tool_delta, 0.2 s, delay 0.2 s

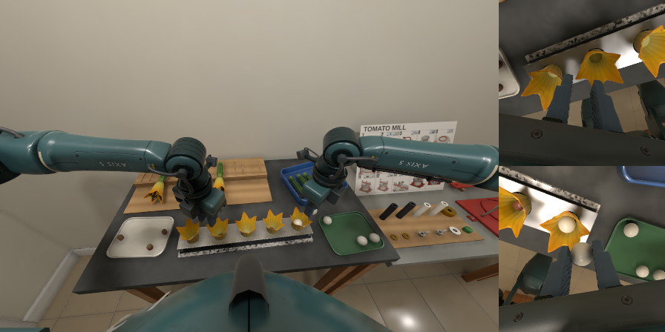R 175 396 263, -1 100 0, 76 1 65, 25. L -112 399 232, 0 100 1, 90 0 -44, 23. Base. Head 0 42. Camera 528, 0 67 74, 100 0 0

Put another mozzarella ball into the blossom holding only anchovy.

R551427499500500500499 L442413511500499496500
